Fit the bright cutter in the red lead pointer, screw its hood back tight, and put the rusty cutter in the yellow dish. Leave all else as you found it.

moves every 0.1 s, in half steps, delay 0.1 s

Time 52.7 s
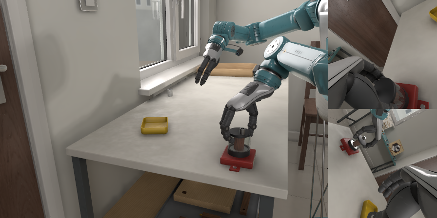C518 R528549478459591492472479406044t515517624i521577625m504577625e598516560 L542570407499600501593500537050t516486624i522421625m504421625e577522343

L501500497500504500500t499501500i500499500
L502500499500510500500t499501500i500498500m500498500
L502500499500522500500t499501500i500498500m500497500
L503500501500544500500t499506500i500495500m500494500
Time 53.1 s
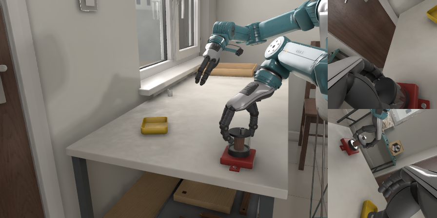C518 R528549477459591492472479406044t515517624i521577625m504577625e598516560 L542570407500600500595500531054t516488624i522418625m504419625e578522341

L501500502500568500500t499505500i500494500
L500500500500586500500i499497500m500497500e535460432
L499500498500598500500t499500500i499500500
L502498499502600499500
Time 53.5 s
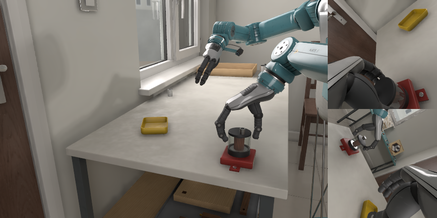C518 R528549477459591492472479406044t515517624i521577625m504577625e598516560 L543570407500600499598500479064t515493624i521413625m504414625e585514329

L502498499502598499500t500499500e523454462
L500498500502588499500e503442480
L498498501502576499500e487430498
L496498501502570499500e479440512
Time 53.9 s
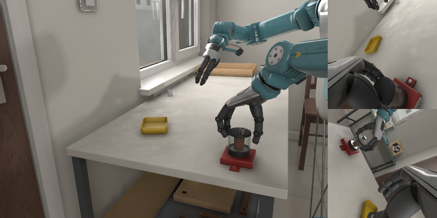C518 R528549477459591492472479406044t515517624i521577625m504577625e598516560 L543570407500600499562499421063t515492624i521414626m504414625e586503324

L496498499503566501500
L497500499500566500500e483492517
L497500499500568500500
L499498503500580500500
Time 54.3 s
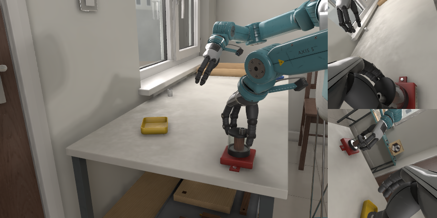C518 R528549477459591492472479406044t515517624i521577625m504577625e598516560 L542570406500600499517499401063t515492624i521414626m504414625e582500328

L501500502500594500500e462524550
L501500502500602500500
L501500502500604500500
L503500501500604500500e454506585
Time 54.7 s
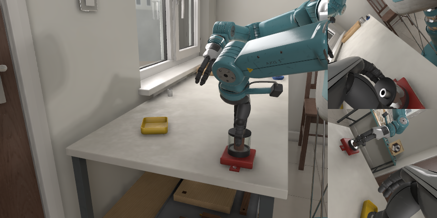C518 R528549478459591492472479406044t515517624i521577625m504577625e598516560 L542570407500600500449500414063t515492624i521414626m504414625e573505340

L502500499498602501500
L500502500496602501500
L500502500498604501500e470494587
L500502500499604503500
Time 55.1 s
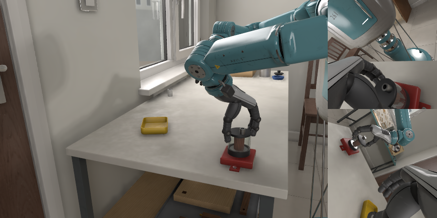C518 R528549478459591492472479406044t515517624i521577625m504577625e598516560 L543570407500600501404501473063t515492624i521414626m504414625e565505359

L499500498497602503500
L499500498497588503500e490486550
L497500499497570503500
L498500501498542501500
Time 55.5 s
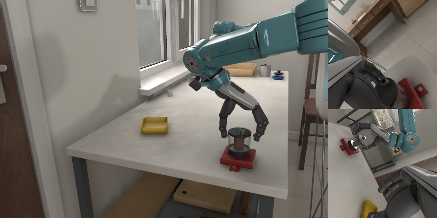C518 R528549478459591492472479406044t515517624i521577625m504577625e598516560 L543570407500600501408500540063t515492624i521414626m504414625e563502369

hold
hold
L499500498
hold
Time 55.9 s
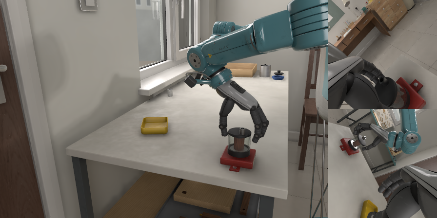C518 R528549477459591492472479406044t515517624i521577625m504577625e598516560 L543570407500600500414500551063t515492624i521414626m504414625e563502370

hold
Lt500496500i500504500m500504500
Lt500495500m500505500
Lt500495500i500505500m500505500
L499502498501496502500t500496500i500505500m500505500
L499502498500490500500t500501500i500505500m500505500
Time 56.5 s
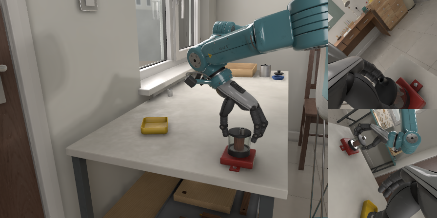C518 R528549478459591492472479406044t515517624i521577625m504577625e598516560 L542570407500600500414500551054t515488624i521419626m504419625e563502370

L500500500500478500500i501500500m500505500
L500500500500456500500t501495500i500503500m500501500
L500500500500434500500t501483499i500510499m500504499e504504469
L500500500500414500500t502474495i499516497m500508497
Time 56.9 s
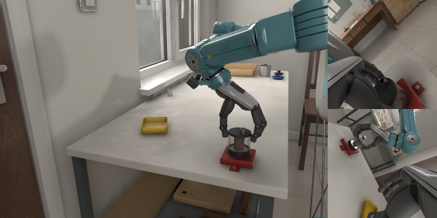C518 R528549478459591492472479406044t515517624i521577625m504577625e598516560 L543570407500600500404500528052t515488624i521421626m504422626e564503366

L500500500500402500500t503472494i499517496m500509497
L499500498502398499500t503471493i499519496m500511497e522506424
L499498498502398499500t503471494
L499498498500398500500
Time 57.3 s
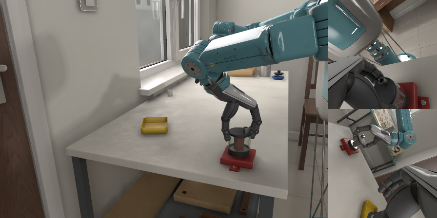C518 R528549478458591492472479406044t515517624i521577625m504577625e598516560 L542570407499600500409499457049t514486624i521422625m504423625e568505351

L499498498502396499500e541494413
L499498498502396499500
L499498496503398501500
L499498496503406501500e544476438
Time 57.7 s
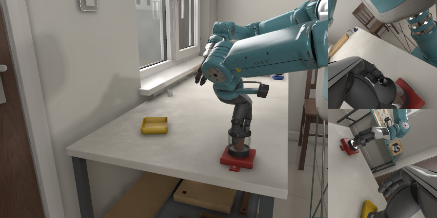C518 R528549478459591492472479406044t515517624i521577625m504577625e598516560 L543570407500600499465499406049t514486624i521422625m504423625e578503333

L499498496500414500500
L499498496500424500500e522454471
L499498498501434502500
L501498497501442502500e507464491
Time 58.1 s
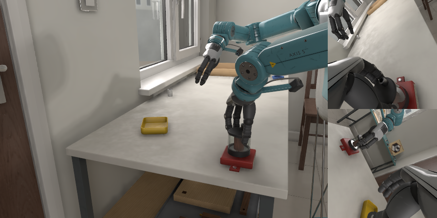C518 R528549478459591492472479406044t515517624i521577625m504577625e598516560 L542570407500600499526499403049t514486624i521421625m504422625e582495327

L501498497500444500500
L504500499500438500500
L503500497500430500500
L501500497501424502500
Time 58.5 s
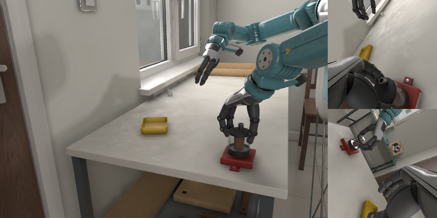C518 R528549478459591492472479406044t515517624i521577625m504577625e598516560 L542570407501600500566499425049t514485624i521421625m504422625e584497325

L501500497499414503500e486538520
L501498497498402501500
L502498499498396501500
L502500499499400503500e453534570
